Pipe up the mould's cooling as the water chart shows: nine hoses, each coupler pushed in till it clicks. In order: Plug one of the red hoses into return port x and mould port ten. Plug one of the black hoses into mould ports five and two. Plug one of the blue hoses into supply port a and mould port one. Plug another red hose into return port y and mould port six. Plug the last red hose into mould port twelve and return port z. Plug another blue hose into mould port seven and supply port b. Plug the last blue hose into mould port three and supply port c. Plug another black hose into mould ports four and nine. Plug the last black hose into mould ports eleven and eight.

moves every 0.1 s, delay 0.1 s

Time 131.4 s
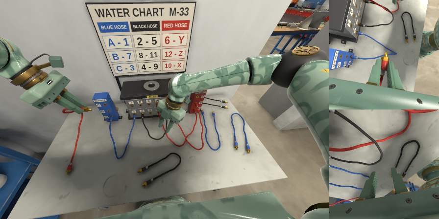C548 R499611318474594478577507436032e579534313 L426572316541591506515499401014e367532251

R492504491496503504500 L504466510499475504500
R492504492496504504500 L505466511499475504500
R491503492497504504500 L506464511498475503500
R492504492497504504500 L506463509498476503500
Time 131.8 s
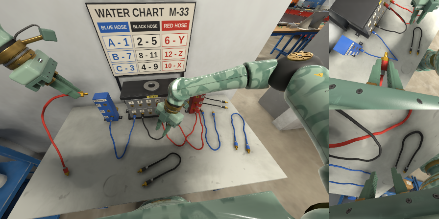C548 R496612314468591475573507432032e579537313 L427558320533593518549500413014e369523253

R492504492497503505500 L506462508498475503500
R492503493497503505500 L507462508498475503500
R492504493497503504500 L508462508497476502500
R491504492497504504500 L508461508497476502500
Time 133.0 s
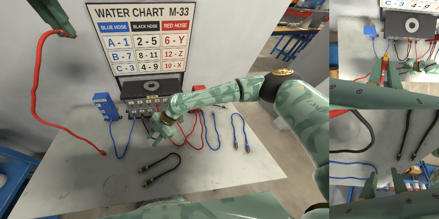C548 R485619305450581470563510423032e578548313 L440519329500597526600500498014e396486261

R492507493499501502500 L526543493500491500500
R493507494 L526555493500492499500
R493507495500501501500 L521554494500494499500
R493508495 L511543495
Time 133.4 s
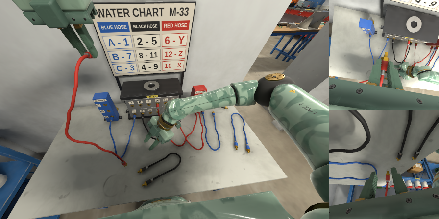C548 R481622303448580470561511422032e576551313 L449534327497597526599500510014e398487264

R494507495 L504529497
R496505496 L501524498
R497503498500500500500 L500524498
L500516499
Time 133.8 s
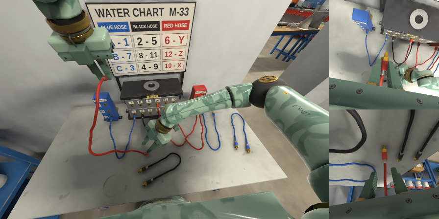C548 R479625301447580470560511421032e574553313 L452549326497597526599500513014e397491268

hold
hold
hold
hold
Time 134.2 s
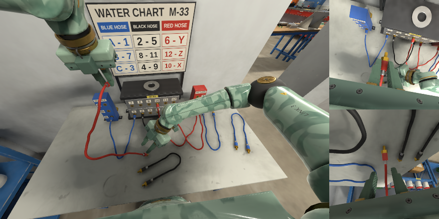C548 R479626301447579470560511421032e573553313 L452553326497597526599500513014e397493269

hold
R501501500
R502508500501501496500
R503516500502502491500
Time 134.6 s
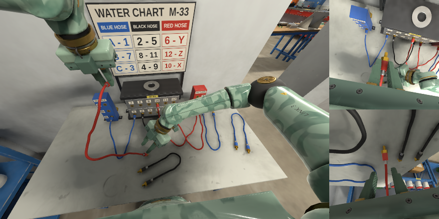C548 R479626301447579470560511421032e574553313 L452553326497597526599500513014e397493269

R501524498503503487500 L500499499499500500500
R498529496504503485500
R494524493503502489500
R490515491
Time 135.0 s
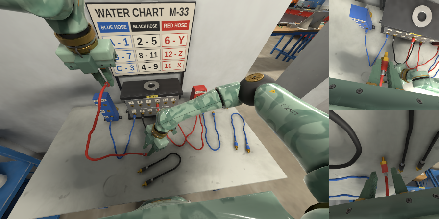C548 R479635300460588475559504419032e564551315 L452553326497597525599500513014e397493269

R492508492
R495503496
R498501498 L500500500
hold
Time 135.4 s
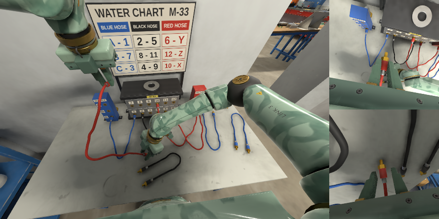C548 R476640298463590477558503419032e557552315 L452553326497597525599500513014e397493269

hold
R500499500500500500468
hold
hold
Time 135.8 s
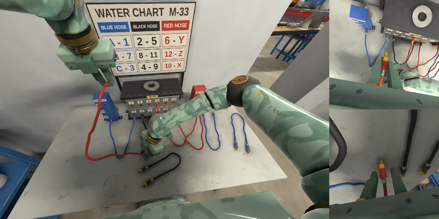C548 R476640298463590477558503419015e557553315 L452553326497597525599500513014e397493269

hold
hold
hold
R505491502
R510481506
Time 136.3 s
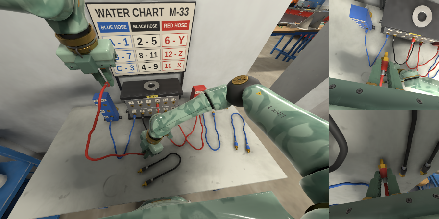C548 R476639298463590477558503419014e557552315 L452553326497597525599500513014e397493269

R516471511
R520465513500499500500
R524459514500498500500
R527456515500496499500 L501500500
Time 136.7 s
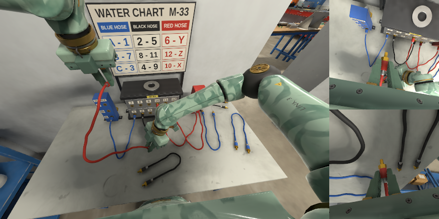C548 R483627303463590477558503419014e565545315 L452553326497597525599500513014e397493269

R530457516500493499500 L508503502501500500500
R533459516500490499500 L516509504503500499500
R538466516501486498500 L525517507505500498500
R541473517503482496500 L531523510507500497500
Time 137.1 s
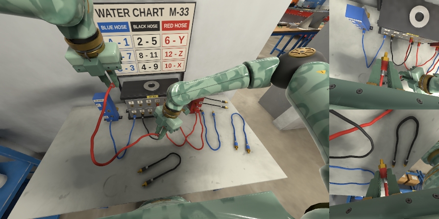C548 R496609309467591474567503425014e579535313 L457556328497596528599499513014e399493271

R542481519507480492500 L535528511508500496500
R542487520512480489500 L537531511509500495500
R540491521516481488500 L538533511509499495500
R539493522518482489500 L538532511509499495500
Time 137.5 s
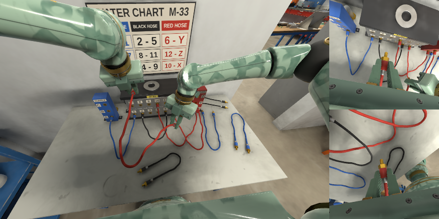C548 R513602317484596479585502447014e587528310 L471568333502592538599493513014e407497280

R538494524519482490500 L539532510509499495500
R537494524520483490500 L539532509508500495500
R535494524522483491500 L540532508507500495500
R534495525523483493500 L539532507507499495500
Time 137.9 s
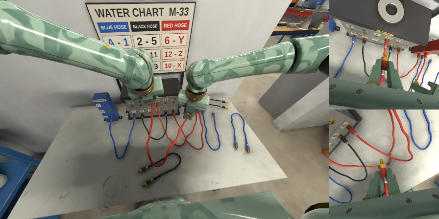C548 R528599327500600504595501470014e593522306 L487582338506587549598486513014e420503289

R533496526523483495500 L539532507507499495500
R533498526523484496500 L539533507506499495500
R532501527523484498500 L537535508505499496500
R529505527522485499500 L533536509505499496500
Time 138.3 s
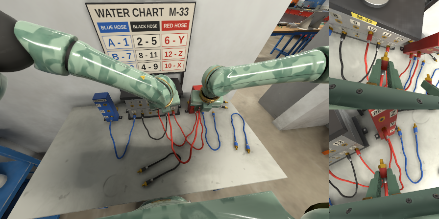C548 R541598338501593536600501495014e605524300 L503596341511582556597478513014e434514296

R523512525518487499500 L526534510
R517519523514490500500 L519532511502500498500
R509521517508494500500 L511525510502500498500
R503518510 L505518508e502527503
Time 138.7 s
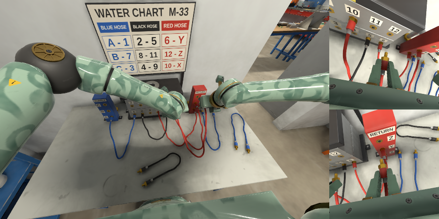C548 R550604348494583556599500512014e616533292 L513610346513580559596475513014e445528300

R499510504 L501509504e498519502
L499503501500500500500
hold
R500500499500500501500
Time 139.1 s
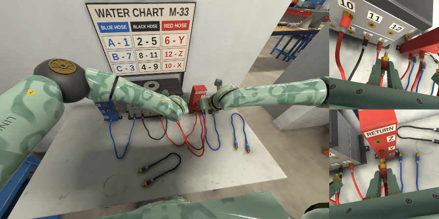C548 R550608350493582557599499513014e616536292 L514614348513579560596474513014e446535301

R500500499
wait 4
L500499499
hold
hold
hold
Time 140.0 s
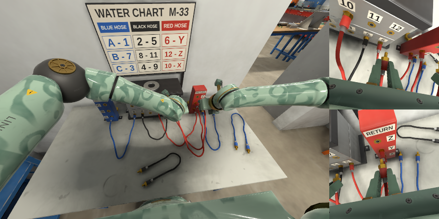C548 R550608350492582557599500513014e616537292 L514614348513579560596474513014e445535301

R499499505500500499500 L499498505501500500500
R498499510e493495507 L498497511502500501500
R497499516499500499500 L498497517503500501500
R497499519498500499500 L498497519503500501500
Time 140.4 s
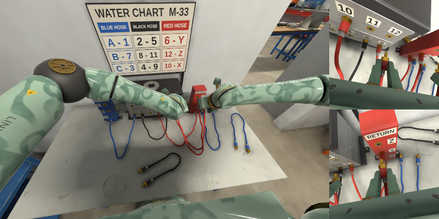C548 R550608353493582557599499513014e614536293 L513613351513578561596475513014e445535301

R498499516 L498498517
R498499512 L498499513501500500500
R498500509 L499500510
R498501509 L500501509
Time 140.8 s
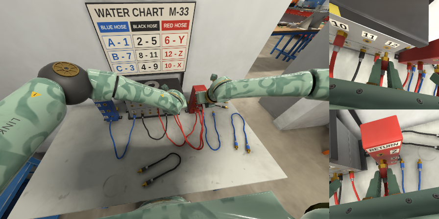C548 R549608359494583555599498513014e611535296 L512612357512577563596475512014e446536301

R499502508 L500502508
R499502507 L499502507
R499500506 L499500506
R499499506 L499499506
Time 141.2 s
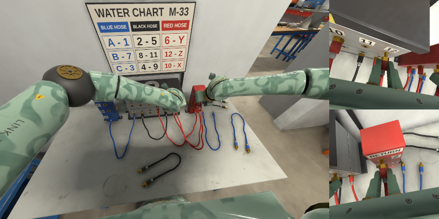C548 R549609363494583555599498513014e609535298 L512613361512577563596475512014e447538301

R499499506 L500499507
hold
hold
hold
